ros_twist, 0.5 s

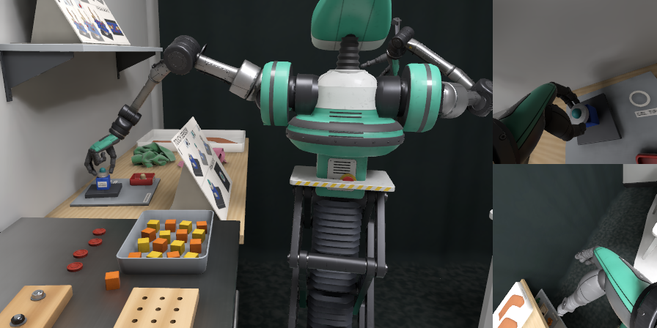R 497 -124 433, 50 72 -48, 60 -69 -41, 96, tips 15 -12 123, 21 106 124, 4 106 125, -13 107 122, -28 104 102. L 32 818 94, -6 -2 -100, 54 -84 -2, 39, tips 16 -19 124, 24 -73 125, 6 -72 126, -10 -43 56, -22 -41 51. Base. Camera -1201 59 507, 94 18 -27, 19 -98 1

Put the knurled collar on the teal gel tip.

right_twist: {linear: {x: 0.000, y: 0.000, z: 0.000}, angular: {x: 0.00, y: 0.00, z: 0.00}}
right_gripper: {position: 0.096}
right_thumb: {thumb_x: 0.000, thumb_y: 0.000, thumb_z: 0.000}
right_index: {index_x: 0.000, index_y: 0.000, index_z: 0.000}
right_middle: {middle_x: 0.000, middle_y: 0.000, middle_z: 0.000}
right_ring: {ring_x: 0.000, ring_y: 0.000, ring_z: 0.000}
right_little: {little_x: 0.000, little_y: 0.000, little_z: 0.000}
left_twist: {linear: {x: -0.007, y: 0.007, z: 0.024}, angular: {x: 0.04, y: -0.11, z: 0.52}}
left_gripper: {position: 0.056}
left_thumb: {thumb_x: -0.001, thumb_y: 0.017, thumb_z: 0.001}
left_index: {index_x: 0.001, index_y: -0.020, index_z: 0.001}
left_middle: {middle_x: 0.000, middle_y: -0.022, middle_z: 0.001}
left_ring: {ring_x: 0.001, ring_y: -0.001, ring_z: 0.007}
left_little: {little_x: -0.001, little_y: 0.002, little_z: 0.002}
cmd_vel: {linear: {x: 0.000, y: 0.000}, angular: {z: 0.000}}
